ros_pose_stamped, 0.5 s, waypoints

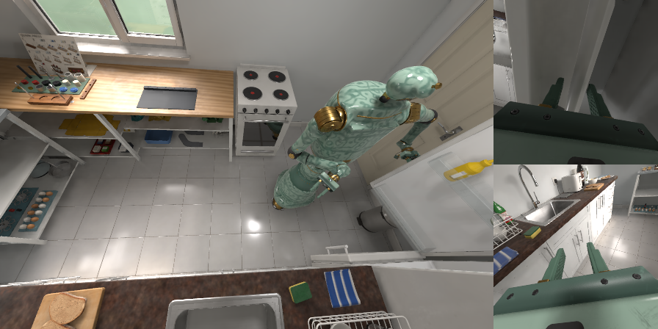R 309 -276 224, 46 -84 -30, -87 -48 2, 42. L 217 589 152, 97 -25 0, 25 97 0, 45. Base. Camera 538 -791 1081, -47 16 -87, 18 98 9
right_pose: {position: {x: 0.3094, y: -0.2762, z: 0.2243}, orientation: {x: 0.698, y: -0.404, z: 0.505, w: 0.307}}
right_gripper: {position: 0.0419}
left_pose: {position: {x: 0.2173, y: 0.5892, z: 0.1516}, orientation: {x: 0.089, y: 0.701, z: -0.088, w: 0.702}}
left_gripper: {position: 0.0448}
base: {forward: 0.0000, left: 0.0000, turn_left: 0.000}

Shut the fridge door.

left_pose: {position: {x: 0.2248, y: 0.5873, z: 0.1520}, orientation: {x: 0.089, y: 0.702, z: -0.088, w: 0.702}}
base: {forward: -0.0001, left: 0.0000, turn_left: 0.000}
